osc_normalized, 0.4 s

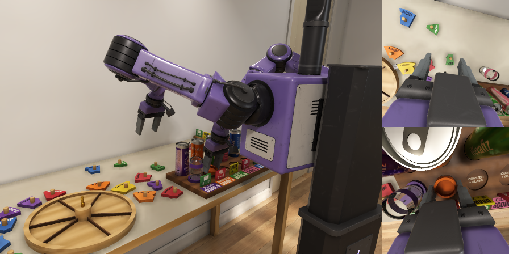R 357 106 50, 23 6 -97, 26 -97 0, 54. L 547 301 176, 36 9 -93, 26 -97 0, 68. Base. Camera -474 677 466, 84 -48 -25, -49 -87 4

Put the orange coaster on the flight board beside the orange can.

[0.005, 0.002, -0.051, -0.001, 0.014, 0.000, -0.02, 0.000, 0.000, 0.000, 0.000, 0.000, 0.000, -0.45, 0.000, 0.000, 0.000]
